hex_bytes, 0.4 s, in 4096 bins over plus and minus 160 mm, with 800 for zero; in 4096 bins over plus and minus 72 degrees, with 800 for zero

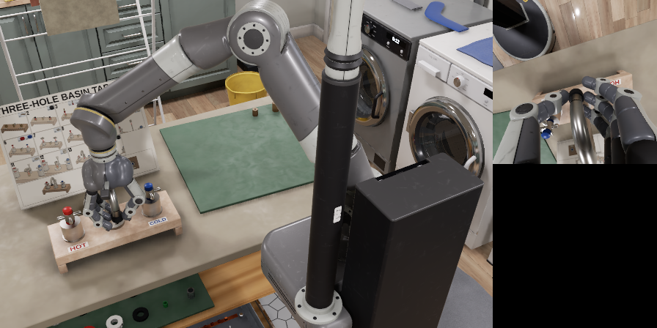R -326 884 958, 0 100 0, -99 0 -10, 24, tips 0 -22 174, 30 21 177, 0 25 178, -30 21 177. Base. Camera 1054, -1 61 79, 100 2 0

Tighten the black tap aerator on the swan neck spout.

7F3805800803801384F0480080F8048008008008007ED7FF800800800800800800
